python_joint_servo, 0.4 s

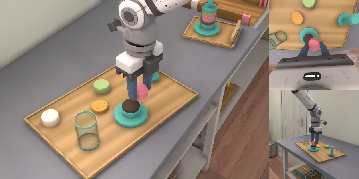R joints -7 21 109 0 49 8, 543 62 89, 1 0 -100, 0 -100 0, 41. Torso joints 443. Camera 101 543 675, 51 -54 -67, -73 -68 -1
arm.servo_j([-0.128, 0.359, 1.909, -0.005, 0.861, 0.133])
arm.gripper.move(0.041)
torso.move(0.443)

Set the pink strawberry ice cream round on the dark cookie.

arm.servo_j([-0.170, 0.396, 1.878, 0.000, 0.854, 0.171])
arm.gripper.move(0.040)
